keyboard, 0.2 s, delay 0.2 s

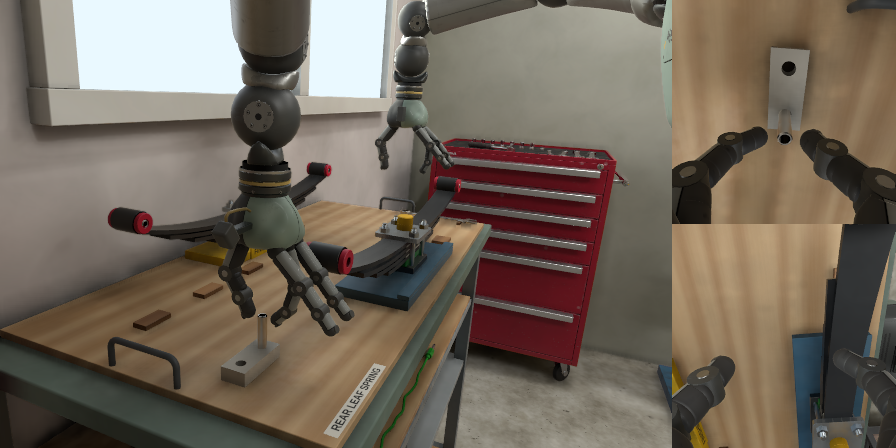R 164 154 1130, 1 100 0, 91 -1 -42, 74, tips 0 -47 145, 23 102 129, 0 45 146, -23 103 129. L -78 262 556, -1 100 -1, -91 0 41, 24, tips 0 21 145, 23 -103 129, 0 -20 147, -23 -101 130. Base. Camera 343, 1 26 97, 100 -5 0

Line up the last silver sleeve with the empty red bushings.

R> x1 L> a1 f2 x1
